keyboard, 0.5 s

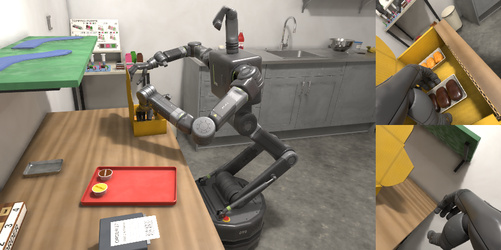R -306 443 1576, -43 85 -32, -68 -53 -51, 36, tips 15 21 124, 21 72 125, 4 73 125, -13 73 121, -28 75 109. L -186 572 1237, 0 100 -1, 29 0 -96, 64, tips 15 -7 124, 21 -86 126, 3 -86 125, -12 -87 122, -27 -87 110. Base. Camera 595, 1 42 91, 100 -2 0

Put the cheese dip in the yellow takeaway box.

L> r9 w4 k15 l5 little 0 -1 0
